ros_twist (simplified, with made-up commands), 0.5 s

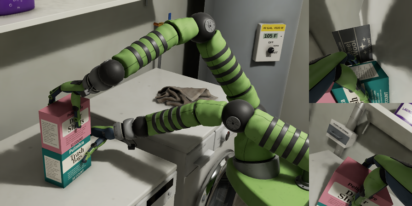R 718 -411 1203, 16 -24 -96, 53 -80 29, 90, tips 16 -12 146, 23 93 144, 6 93 144. L 681 -437 1036, 91 21 -35, -26 96 -13, 91, tips 15 12 144, 23 -94 144, 6 -94 144. Camera 1038 733 1816, -45 -78 -43, -88 48 4

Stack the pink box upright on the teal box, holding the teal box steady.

right_twist: {linear: {x: 0.001, y: 0.000, z: 0.012}, angular: {x: 0.00, y: 0.00, z: 0.00}}
right_gripper: {position: 0.118}
right_thumb: {thumb_x: 0.000, thumb_y: -0.035, thumb_z: -0.012}
right_index: {index_x: 0.000, index_y: 0.034, index_z: -0.001}
right_middle: {middle_x: 0.000, middle_y: 0.034, middle_z: -0.001}
left_twist: {linear: {x: 0.000, y: 0.000, z: 0.000}, angular: {x: 0.00, y: 0.00, z: 0.00}}
left_gripper: {position: 0.095}
left_thumb: {thumb_x: -0.003, thumb_y: 0.020, thumb_z: -0.006}
left_index: {index_x: 0.002, index_y: -0.023, index_z: 0.000}
left_middle: {middle_x: 0.000, middle_y: -0.018, middle_z: 0.002}
